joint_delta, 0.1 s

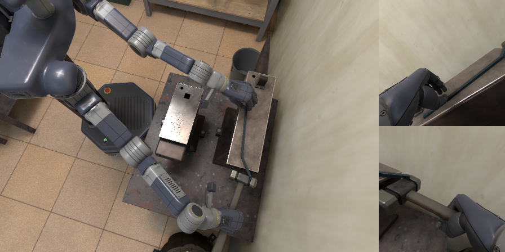R joints 49 72 6 28 31 -64 -28, 615 -646 760, 29 21 -94, 89 -42 18, 0, tips 11 45 117, 22 25 112, 6 41 76, -10 39 70, -23 38 64. L joints -42 84 -7 17 -24 -42 34, 695 -277 865, 43 -17 -89, -83 32 -46, 5, tips 15 -37 124, 21 -56 125, 4 -57 125, -13 -57 122, -27 -59 110. Torso joints 354. Camera 447 -604 1646, 3 32 -95, 100 -8 0

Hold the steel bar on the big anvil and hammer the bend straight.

R505509506508508474513500t502509497i503489491m501500496r501500495l502502495 L500495501509501496498499t500500500i500500500m500500500r501500499l500500500
